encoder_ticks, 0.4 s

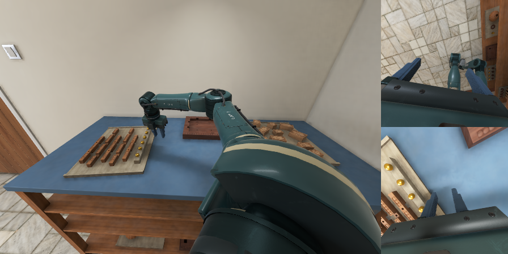R joints 98 58 -105 71 -97 84 87, 539 -484 83, 6 -22 -97, -96 -28 0, 36. L joints 85 77 -69 137 100 -102 61, 300 279 148, 1 1 -100, 0 -100 -1, 110. Torso joints 297. Base. Head -57 30. Camera 78 -76 470, 47 -73 -50, -84 -54 0
3166,2709,858,2856,949,2999,3042,36,3019,2920,1258,3608,3191,892,2745,110,297,0,0,2048,1397,2388

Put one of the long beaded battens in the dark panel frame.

3166,2709,858,2858,948,2998,3043,36,3019,2919,1258,3607,3191,891,2745,110,297,12,-54,2165,1399,2387
